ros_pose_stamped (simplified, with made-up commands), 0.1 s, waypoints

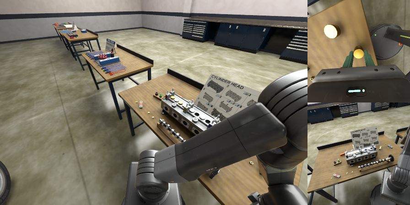R -42 -423 32, 0 0 -100, -39 92 0, 32. Base. Camera -87 -4 703, 75 -1 -66, -2 -100 0
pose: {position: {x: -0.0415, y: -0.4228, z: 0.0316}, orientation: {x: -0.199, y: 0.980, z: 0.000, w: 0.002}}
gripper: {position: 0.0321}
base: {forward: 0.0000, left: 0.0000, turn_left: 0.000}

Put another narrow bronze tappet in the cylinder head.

pose: {position: {x: -0.0316, y: -0.4230, z: 0.0516}, orientation: {x: -0.199, y: 0.980, z: 0.000, w: 0.001}}
gripper: {position: 0.0002}
base: {forward: 0.0004, left: 0.0002, turn_left: 0.000}
